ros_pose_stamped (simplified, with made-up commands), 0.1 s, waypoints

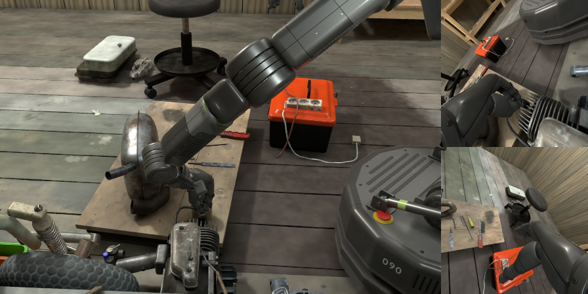R 604 6 603, 0 0 -100, 100 0 0, 96, tips 15 -12 123, 21 106 124, 4 106 125, -13 107 122, -28 104 102. L 408 502 241, 0 0 -100, -15 99 0, 0, tips 19 -42 123, 24 -58 126, 5 -47 122, -10 -43 56, -22 -42 51. Camera -200 960 965, 62 -53 -58, -65 -76 0
right_pose: {position: {x: 0.6038, y: 0.0057, z: 0.6026}, orientation: {x: 0.707, y: 0.707, z: -0.002, w: 0.000}}
right_gripper: {position: 0.0960}
right_thumb: {thumb_x: 0.0149, thumb_y: -0.0120, thumb_z: 0.1231}
right_index: {index_x: 0.0211, index_y: 0.1056, index_z: 0.1242}
right_middle: {middle_x: 0.0039, middle_y: 0.1063, middle_z: 0.1253}
right_ring: {ring_x: -0.0126, ring_y: 0.1067, ring_z: 0.1216}
right_little: {little_x: -0.0282, little_y: 0.1044, little_z: 0.1022}
left_pose: {position: {x: 0.4076, y: 0.5019, z: 0.2414}, orientation: {x: 0.075, y: -0.997, z: 0.000, w: 0.000}}
left_gripper: {position: 0.0000}
left_thumb: {thumb_x: 0.0186, thumb_y: -0.0419, thumb_z: 0.1235}
left_index: {index_x: 0.0240, index_y: -0.0575, index_z: 0.1258}
left_middle: {middle_x: 0.0052, middle_y: -0.0469, middle_z: 0.1220}
left_ring: {ring_x: -0.0104, ring_y: -0.0426, ring_z: 0.0558}
left_little: {little_x: -0.0220, little_y: -0.0421, little_z: 0.0507}

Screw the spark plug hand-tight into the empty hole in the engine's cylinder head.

right_pose: {position: {x: 0.6038, y: 0.0052, z: 0.6025}, orientation: {x: 0.707, y: 0.707, z: -0.001, w: 0.000}}
left_pose: {position: {x: 0.4073, y: 0.5019, z: 0.2413}, orientation: {x: 0.081, y: -0.997, z: 0.000, w: -0.001}}
left_thumb: {thumb_x: 0.0157, thumb_y: -0.0499, thumb_z: 0.1203}
left_index: {index_x: 0.0222, index_y: -0.0484, index_z: 0.1231}
left_middle: {middle_x: 0.0063, middle_y: -0.0489, middle_z: 0.1224}
left_ring: {ring_x: -0.0101, ring_y: -0.0424, ring_z: 0.0559}
left_little: {little_x: -0.0216, little_y: -0.0418, little_z: 0.0510}
